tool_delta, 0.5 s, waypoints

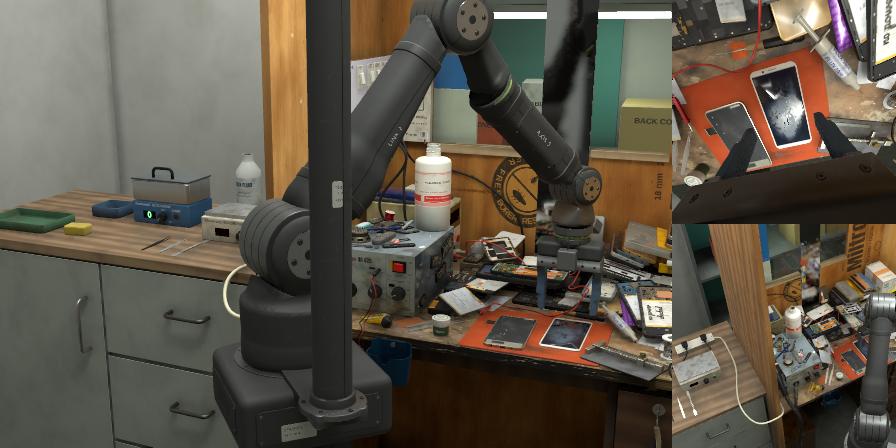R 417 536 1462, 0 100 0, 90 0 -43, 82. Camera 597, 0 25 97, 100 1 0

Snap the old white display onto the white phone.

R500501547500500500500
